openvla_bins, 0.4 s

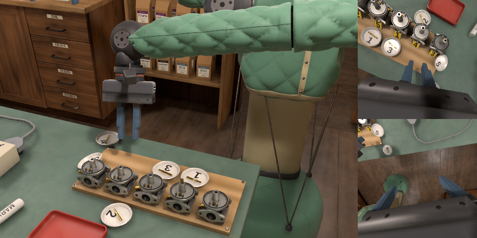R -316 -308 901, 0 84 54, -96 -15 23, 110. L -115 34 814, -5 99 14, -99 -6 9, 22. Camera 553, 0 -84 -54

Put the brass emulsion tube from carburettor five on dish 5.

128 128 128 128 128 128 255 170 144 91 74 126 132 51
